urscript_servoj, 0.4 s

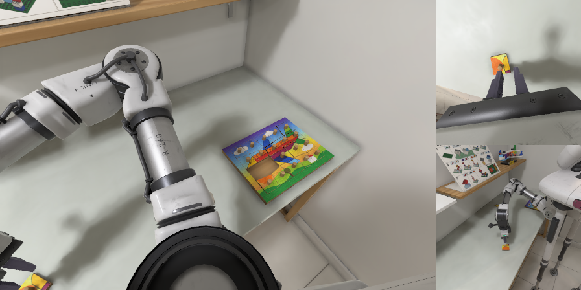R joints -7 108 -84 128 108 -84 75, 348 354 67, 0 -1 -100, 86 -51 1, 23. Torso joints 481. Base. Camera 245 -13 507, 62 -11 -77, -18 -98 0
servoj([-0.1191, 1.8840, -1.4588, 2.2259, 1.8889, -1.4742, 1.3057])
rq_move(202)
set_torso([0.481])
set_base([0.000, 0.000, 0.0000])

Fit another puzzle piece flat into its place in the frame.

servoj([-0.1866, 1.8695, -1.5029, 2.2169, 1.8530, -1.4488, 1.3559])
